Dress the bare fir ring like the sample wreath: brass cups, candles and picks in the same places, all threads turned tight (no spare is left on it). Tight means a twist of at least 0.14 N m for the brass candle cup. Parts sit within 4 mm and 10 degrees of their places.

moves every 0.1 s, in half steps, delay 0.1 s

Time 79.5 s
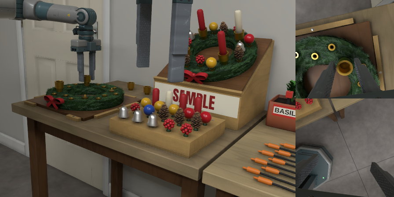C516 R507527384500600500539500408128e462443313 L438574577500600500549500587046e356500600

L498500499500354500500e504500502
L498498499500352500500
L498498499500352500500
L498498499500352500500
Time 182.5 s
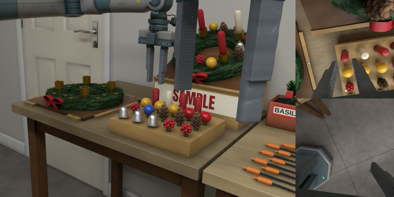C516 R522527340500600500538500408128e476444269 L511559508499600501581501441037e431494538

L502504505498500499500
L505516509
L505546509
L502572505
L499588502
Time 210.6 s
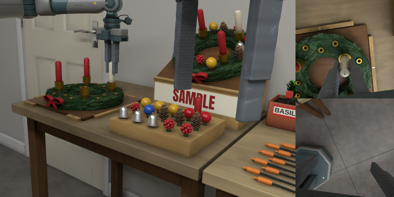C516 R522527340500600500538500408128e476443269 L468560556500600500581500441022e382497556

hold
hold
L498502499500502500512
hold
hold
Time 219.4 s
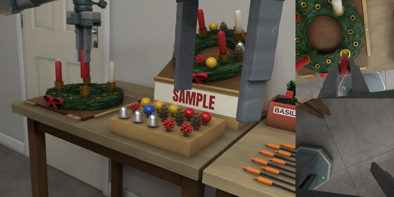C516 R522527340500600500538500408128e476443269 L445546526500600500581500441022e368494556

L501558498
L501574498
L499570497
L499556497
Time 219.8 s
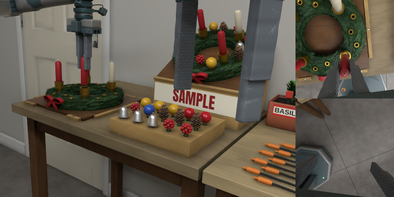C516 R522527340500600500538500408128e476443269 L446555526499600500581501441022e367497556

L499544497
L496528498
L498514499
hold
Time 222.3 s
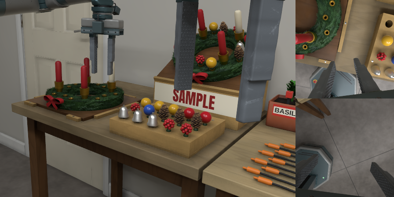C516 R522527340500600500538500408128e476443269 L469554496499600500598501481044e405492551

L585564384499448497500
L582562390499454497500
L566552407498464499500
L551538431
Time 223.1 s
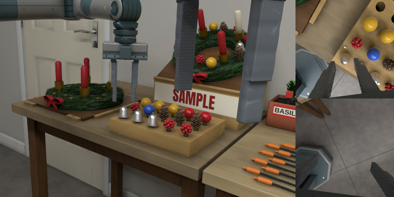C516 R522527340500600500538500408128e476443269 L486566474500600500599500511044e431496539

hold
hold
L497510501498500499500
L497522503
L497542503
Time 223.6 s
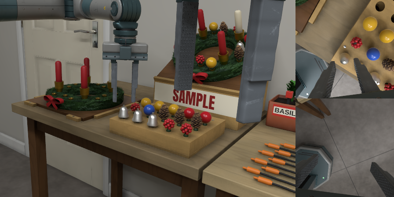C516 R522527340500600500538500408128e476443269 L486568474500600500599500511044e431497539

L497554503
L497560501
L498554499
L498538499
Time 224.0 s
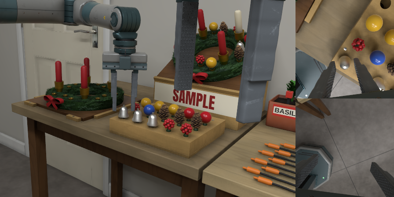C516 R522527340500600500538500408128e476443269 L486575474500600500599500511044e431501539

hold
hold
L497502501498500499460
L497500501498500499460
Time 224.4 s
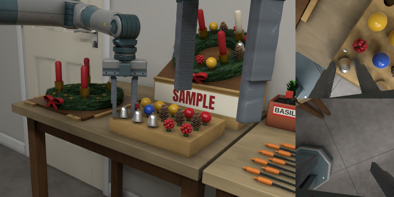C516 R522527340500600500538500408128e476443269 L486579474500600500599500511033e431504539

L497500501500500500467
hold
L497498501
L497490501
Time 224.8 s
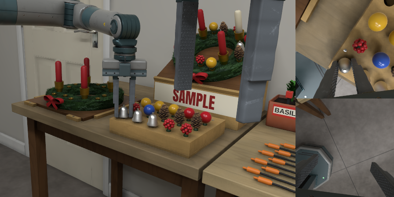C516 R522527340500600500538500408128e476443269 L486579474500600500599500511032e431504539

L497478501
L498458499
L498440499e500464500
L497428501e500458500
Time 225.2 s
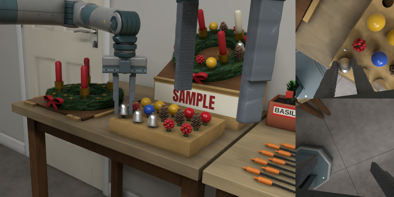C516 R522527340500600500538500408128e476443269 L486574474500600500599500511032e431501539

L495422506e495452502
L481428533500496500500
L462438566500492500500
L442442599500486500500
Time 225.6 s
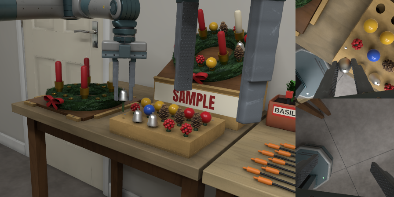C516 R522528339500600500538500408128e476443269 L484563478500600500599500512032e427495541

L430444618500482500500
L425444629500478500500
L422444630500476500500e366482550
L422444630500474500500e365484542
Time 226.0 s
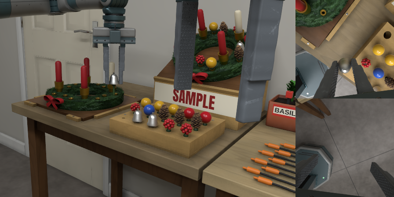C516 R522527340500600500538500408128e476443269 L475556494501600499598499521032e413493548

L424442630500474500500e366482534
L423444632500474500500
L423446632502474501500
L421454633501472503500
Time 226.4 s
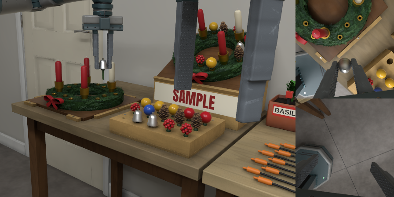C516 R522527340500600500538500408128e476443269 L462547516501600499593499536032e386490555

L420464635501472503500
L419474637502472501500
L418482639502472501500
L418484639502472501500
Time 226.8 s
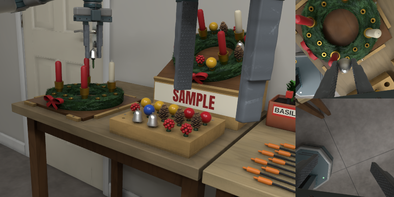C516 R522527340500600500538500408128e476443269 L450542537501600499587500549032e369492556

L418486639502472501500
L418486639502472501500
L418488639502472501500
L418492639502474501500
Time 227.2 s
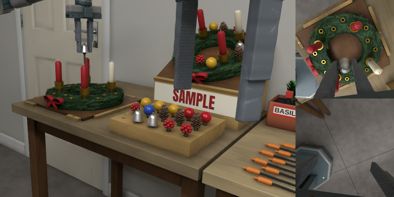C516 R522527340500600500538500408128e476443269 L438540558501600499579500561032e355495555

L421504631502478501500
L437544606
L457588573502492501500
L474622543
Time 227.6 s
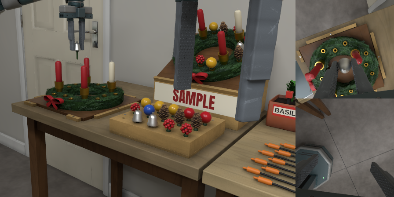C516 R521527340500600500538500408128e476443269 L428543574500600499573501568032e349497554

L484632526
L489612515
L492582507
L497548503
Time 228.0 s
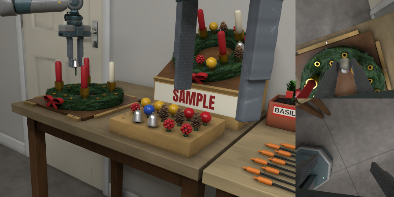C516 R522527340500600500538500408128e476443269 L425563579500600499572501569032e345500553

L498522499501500498500
L499508497
hold
hold
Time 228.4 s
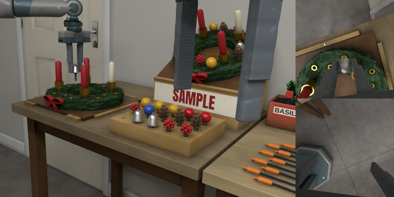C516 R522527340500600500538500408128e476443269 L425566579501600500572500569032e344501553

hold
hold
hold
L499496497
L500496496
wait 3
L499506497
L496516498
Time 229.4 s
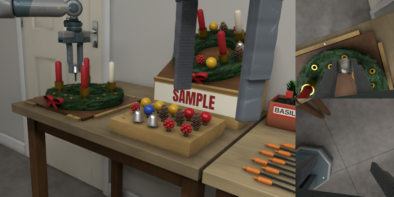C516 R522527340500600500538500408128e476443269 L426566579501600500572500569032e344501553

L496534498
L496550498
L498556499
L499554497
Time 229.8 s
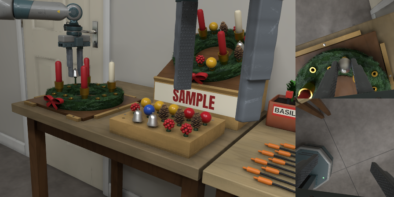C516 R522527340500600500538500408128e476443269 L425573579500600499572500569032e344501553

L501538498
hold
hold
L498500499
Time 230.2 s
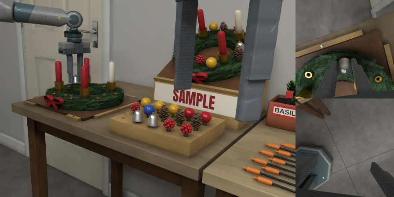C516 R521527340500600500538500408128e476443269 L425577579501600500572500569032e344502553

hold
hold
L498500499500500500512
hold
hold
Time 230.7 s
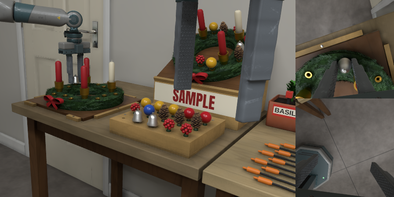C516 R522527340500600500538500408128e477443269 L425578579501600499572500569044e344502553

hold
L499486497
L499468497
L502436496502500501500
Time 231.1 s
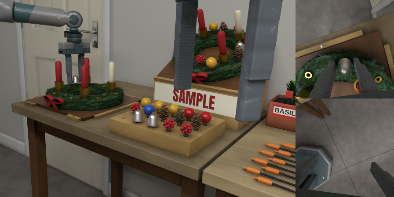C516 R522527340500600500538500408128e476443269 L425577579501600500572500569044e344502553

L503398493
L506366492
L507348490
L511342485
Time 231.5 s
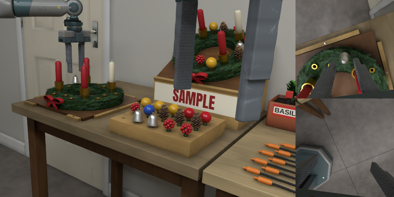C516 R522527340500600500538500408128e476443269 L426563578500600500572499569044e344501553

L515344481
L534372463499502502500
L562422436499506502500
L588470410499512502500e580486512
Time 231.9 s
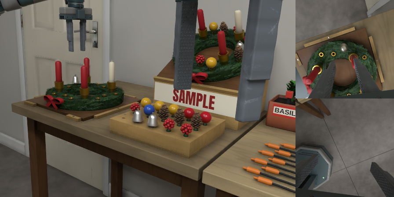C516 R521527340500600500538500408128e476443269 L431539574500600500573500568044e352497554

L604502395500516500500e587484511
L611516390500516500503e599490509
L612520386500516500500e602494506
L612522386500516500500e613496502
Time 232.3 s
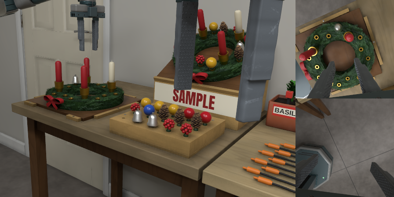C516 R522527340500600500538500408128e476443269 L447540558500600500578500562047e366495556

L612522386498518499500e617494498
L612524386498518499500
L612526386498518499500
L612528386499518497500
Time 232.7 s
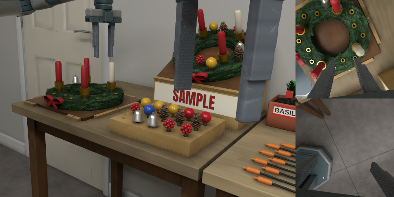C516 R522527340500600500538500408128e476443269 L463544544499600500583500556047e379495556

L612530388501518498500
L612530388501518498500
L612530388500518500500
L612530388498516499500
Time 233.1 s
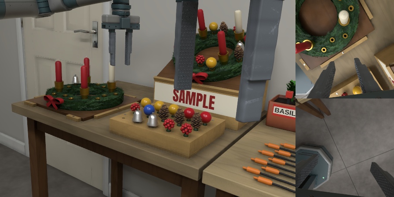C516 R522527340500600500538500408128e476443269 L483549525499600501588500547047e404496552

L611530390498516499500e631510447
L611530390499516497500e627506441
L611530390501518498500
L611532390501518498500
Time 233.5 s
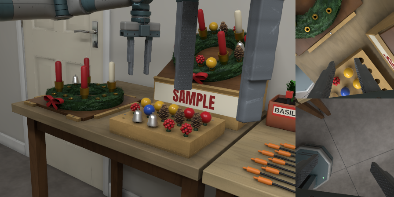C516 R522527340500600500538500408128e476443269 L498553510499600500592501540047e419497546

L612532388501518498500
L611530390499518497500
L611530390499516497500
L609532389499516497500
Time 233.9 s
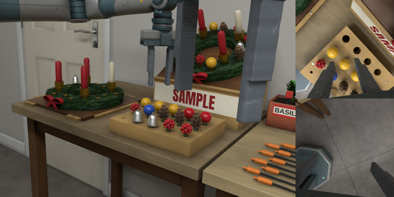C516 R522527340500600500538500408128e477442269 L518559492499600500595501530047e442499530

L608534391501514498500
L595534405501510498500
L576530424
L549522450
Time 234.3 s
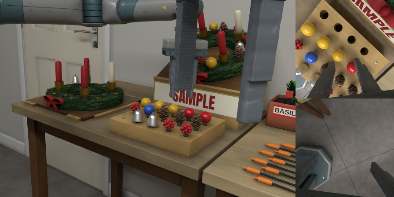C516 R522527339500600500538500408128e476442269 L532564478499600500597501524047e455501518

L527512475
hold
hold
L498500499
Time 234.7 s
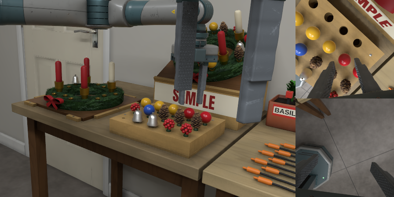C516 R522527340500600500538500408128e476442269 L537566473500600500597500524047e460502511

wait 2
L497498501
hold
L496498505
L496498505
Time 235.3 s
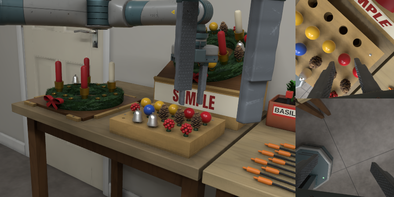C516 R522527339500600500538500408128e476442269 L537566473500600500597500524047e460502511

hold
hold
hold
L497510501
L495522502
